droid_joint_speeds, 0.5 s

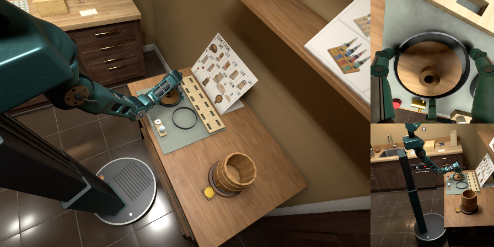R joints -2 25 75 35 -78 119, 553 75 27, 1 0 -100, -48 -88 0, 148, tips 0 -90 149, 77 45 149, -78 45 149. Torso joints 811. Base. Camera 34 -405 925, 43 26 -86, 68 -72 12

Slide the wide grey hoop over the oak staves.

[0.00, 0.00, 0.00, 0.00, 0.00, 0.00, 0.05, 0.000, 0.051, 0.013, -0.064, -0.037, 0.013, 0.067, -0.038, 0.015, 0.000, 0.000, 0.000, 0.000]
